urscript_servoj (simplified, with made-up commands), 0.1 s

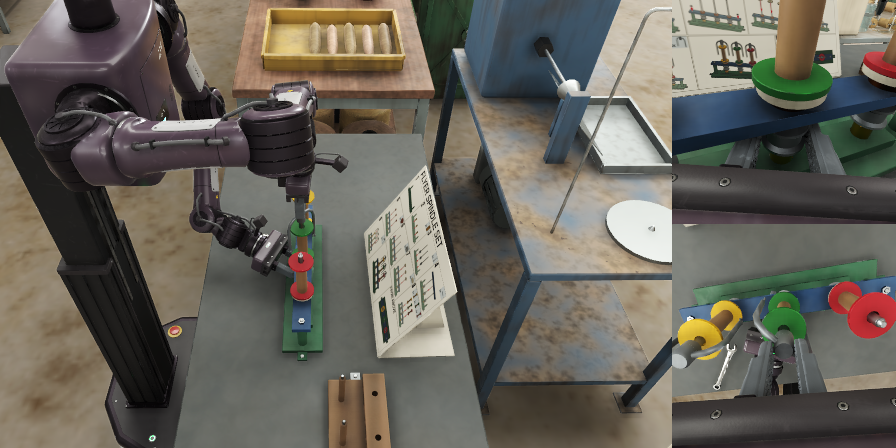R joints 102 12 -113 107 -66 5 8, 383 -1 272, -1 1 -100, -7 -100 -1, 20. L joints 12 20 -99 68 63 -5 -135, 385 0 56, 88 -40 -24, -41 -91 1, 38. Torso joints 875. Base. Camera 424 -877 1124, 3 70 -72, 100 -3 2
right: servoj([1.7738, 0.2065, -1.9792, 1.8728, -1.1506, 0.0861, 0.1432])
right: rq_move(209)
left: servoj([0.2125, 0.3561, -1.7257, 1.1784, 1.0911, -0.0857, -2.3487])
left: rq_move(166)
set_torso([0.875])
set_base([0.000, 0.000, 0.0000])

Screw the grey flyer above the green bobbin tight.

right: servoj([1.7318, 0.2139, -1.9382, 1.8626, -1.2019, 0.0541, 0.5922])
right: rq_move(255)
left: servoj([0.2115, 0.3560, -1.7262, 1.1782, 1.0948, -0.0881, -2.3539])
left: rq_move(255)
set_base([0.000, 0.000, -0.0003])
